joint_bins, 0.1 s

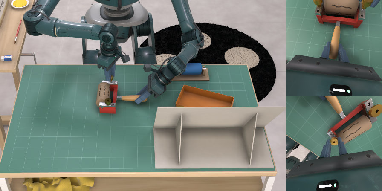R joints 86 24 -86 95 -94 93 -167, 461 -64 77, 0 -1 -100, 84 -54 1, 23. L joints 44 17 -31 78 -108 85 -70, 540 43 19, 4 -70 -72, -97 13 -18, 25. Torso joints 344. Base. Camera 1904 -114 1344, -72 9 -69, 11 99 2

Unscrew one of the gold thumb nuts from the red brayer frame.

129 128 129 128 129 129 128 0 128 128 128 128 128 128 128 1 128 128 128 128
